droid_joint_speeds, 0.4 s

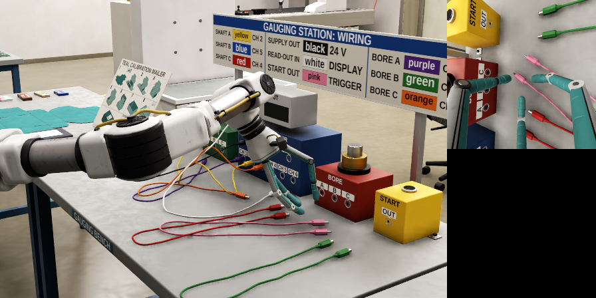R joints 119 51 -97 85 -109 78 58, 779 -326 909, 52 -22 -83, -76 32 -56, 43, tips 0 -29 200, 24 14 200, -24 14 199. Torso joints 183. Base. Camera 61 -1521 1447, 38 88 -28, 92 -40 -1

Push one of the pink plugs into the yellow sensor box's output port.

[-0.02, -0.02, 0.00, -0.04, -0.01, -0.02, -0.01, 0.75, 0.000, 0.000, 0.000, 0.000, 0.000, 0.000, 0.000, 0.000, 0.000, 0.000, 0.000, 0.000, 0.000]
